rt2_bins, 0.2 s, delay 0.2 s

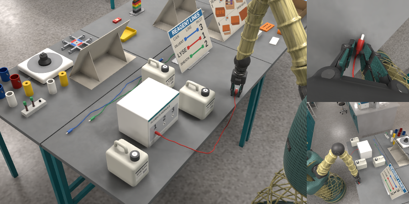R 353 -556 20, -1 -5 -100, -97 23 0, 26. Base. Camera 680 1079 1396, 7 -74 -67, -100 -9 0

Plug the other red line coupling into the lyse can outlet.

0 128 128 129 129 128 128 219 128 128 128
